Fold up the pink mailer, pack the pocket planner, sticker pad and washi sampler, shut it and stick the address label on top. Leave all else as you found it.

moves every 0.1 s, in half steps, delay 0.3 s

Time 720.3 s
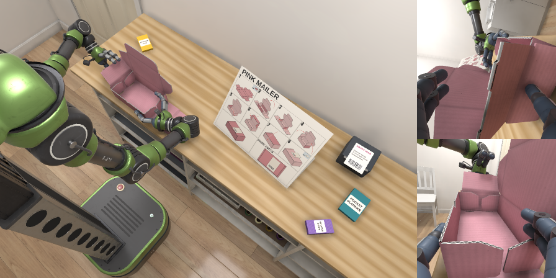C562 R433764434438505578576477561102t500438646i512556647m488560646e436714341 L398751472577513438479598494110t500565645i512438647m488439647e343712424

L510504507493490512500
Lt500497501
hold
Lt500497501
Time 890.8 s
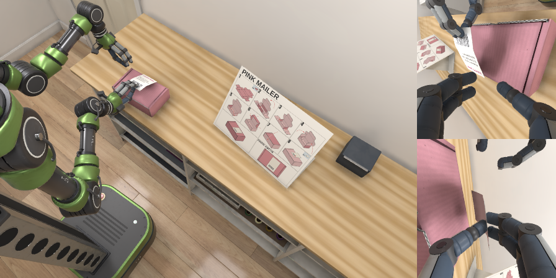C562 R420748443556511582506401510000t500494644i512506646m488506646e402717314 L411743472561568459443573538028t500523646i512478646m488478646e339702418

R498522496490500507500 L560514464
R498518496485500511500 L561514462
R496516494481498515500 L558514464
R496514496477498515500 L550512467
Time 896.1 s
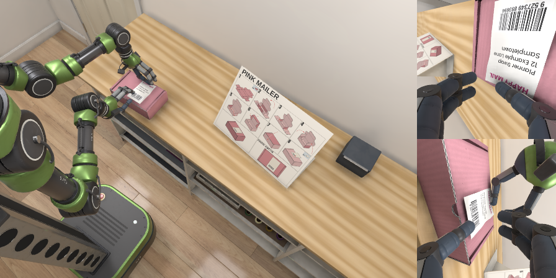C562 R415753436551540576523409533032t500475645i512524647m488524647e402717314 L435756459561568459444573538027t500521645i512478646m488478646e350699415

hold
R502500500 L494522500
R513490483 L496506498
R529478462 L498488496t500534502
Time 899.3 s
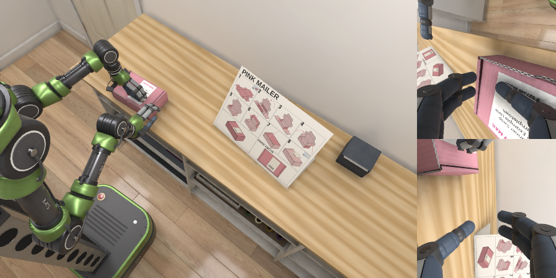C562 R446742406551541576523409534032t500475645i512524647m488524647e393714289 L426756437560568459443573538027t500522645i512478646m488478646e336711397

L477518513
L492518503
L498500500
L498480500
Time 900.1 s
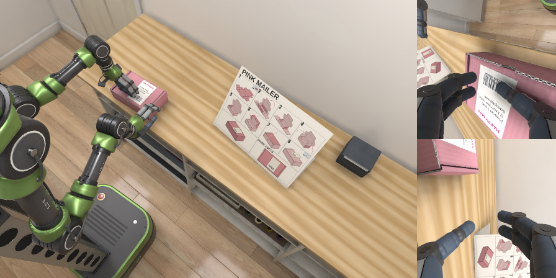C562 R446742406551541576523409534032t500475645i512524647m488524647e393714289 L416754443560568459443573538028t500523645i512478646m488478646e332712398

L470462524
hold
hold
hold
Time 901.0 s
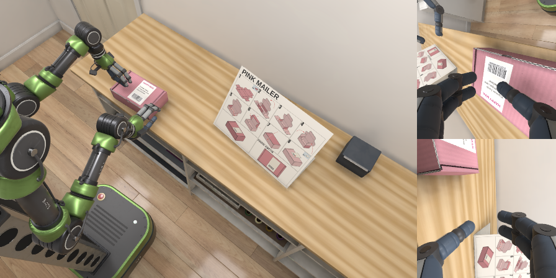C562 R446742406551541576523409534032t500475645i512524647m488524647e393714289 L411746449561568459443573538028t500523645i512478646m488478646e332711400

R498498496
hold
R498498498
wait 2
R504496494t500493500i500507500m500507500 L477488515t500507500i500493500m500493500
R513494489t500485500i500515500m500515500 L454476533500502500500t500515500i500484500m500485500
R521492485t500478500i500522500m500522500 L424466553t500523500i500477500m500477500
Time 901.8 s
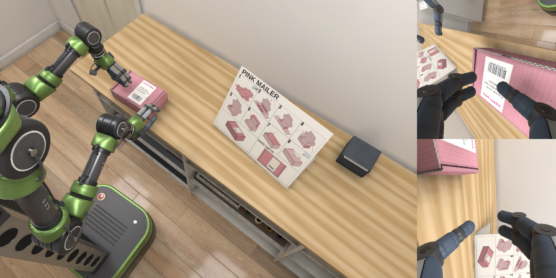C562 R446741406551541576523409534032t500475645i512524647m488524647e393713289 L411746449561568459443573538028t500523645i512478646m488478646e332711400

R525490484t500477500i500523500m500523500 L405462568502504500500t500525500i500475500m500475500
R529488482 L391464577t500517500
R531488480 L384466583504502498500
R531488478 L387472579506500498500
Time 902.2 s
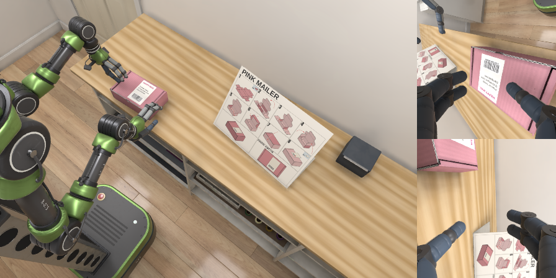C562 R449741404551541576523409534073t500454646i512544647m488544647e391713289 L401742455560568458444573539072t500545646i512457647m488457647e330711403

R529490480 L395478573
R525490482 L414486557506500498500
R521492485 L433490544
R515494491 L460494526
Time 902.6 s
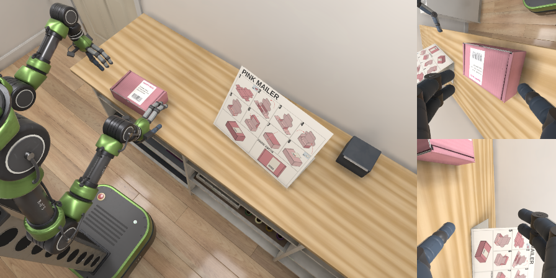C562 R454739401551541576523409534089t500446646i512552647m488552647e388713290 L382737470561569460445573541089t500554646i512447647m488447647e325710408

R508496495 L479496513
hold
hold
hold
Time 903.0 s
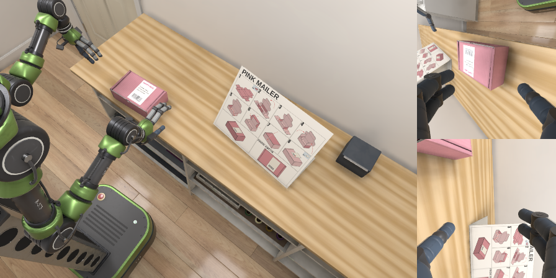C562 R457738399551541576523409534089t500446646i512552647m488552647e387713291 L375736475561569461445572542089t500554646i512447647m488447647e323709411

hold
hold
hold
hold
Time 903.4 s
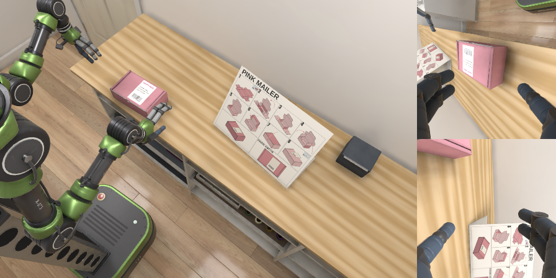C562 R457738399551541576523409534089t500446646i512552647m488552647e387713291 L375736475561569461445572542089t500554646i512447647m488447647e323709411

hold
hold
hold
hold
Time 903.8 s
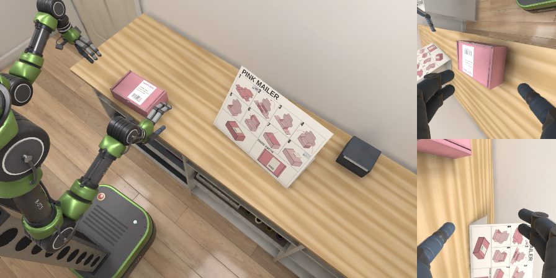C562 R457738399551541576523409534089t500446646i512552647m488552647e387713291 L375736475561569461445572542089t500554646i512447647m488447647e323709411

done
